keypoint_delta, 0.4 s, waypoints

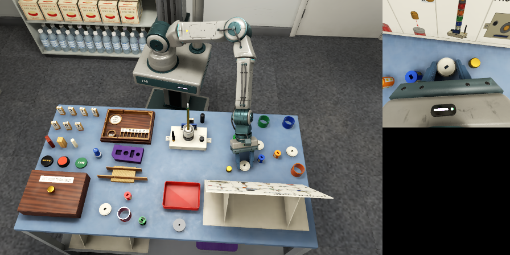R 234 1215 577, 10 79 -61, -99 0 -17, 49. Base. Camera 1234, 0 84 54, 100 0 0

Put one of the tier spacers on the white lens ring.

R456371534457501484475500514 B500500500
